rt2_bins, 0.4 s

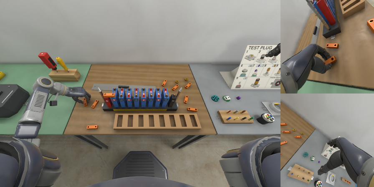R 450 -567 354, 0 -1 -100, 100 1 0, 96, tips 15 -12 123, 21 106 124, 4 106 125, -13 107 122, -28 104 102. L 476 373 17, 0 0 -100, -38 93 -1, 13, tips 15 -32 124, 24 -60 125, 6 -60 125, -10 -41 57, -21 -40 52. Base. Head 0 54. Camera 105 -1 627, 58 0 -81, 0 -100 0

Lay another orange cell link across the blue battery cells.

0 128 128 128 128 128 128 0 128 128 128 128 128 128 128 128 128 128 128 128 128 128 128 128 128 167 128 128 148 255 128 128 128 128 128 128 128 128 128 127 127 127 128 127 127 128 128 128 128 128
